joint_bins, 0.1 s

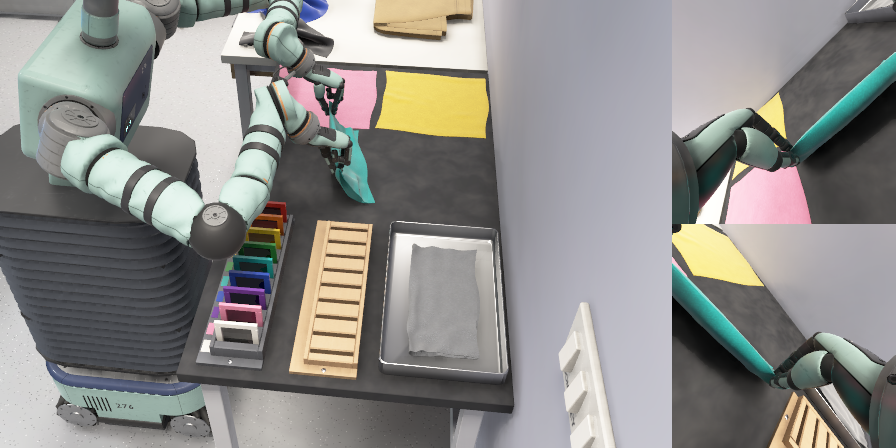R joints 84 47 -57 118 77 -107 106, 545 -50 81, 9 2 -100, 98 18 9, 0, tips 12 33 106, 14 43 105, 6 38 53. L joints 84 61 -60 130 88 -122 135, 513 143 84, 9 2 -100, -98 -18 -9, 0, tips 12 -29 106, 15 -42 105, 6 -37 53. Torso joints 138. Base. Camera 659 -1122 973, -8 71 -70, 99 11 0

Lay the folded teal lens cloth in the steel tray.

132 128 130 124 133 128 125 0 128 128 128 128 128 128 128 128 128 130 128 132 123 130 131 119 1 128 128 128 128 128 128 128 128 128 128 128 128 128
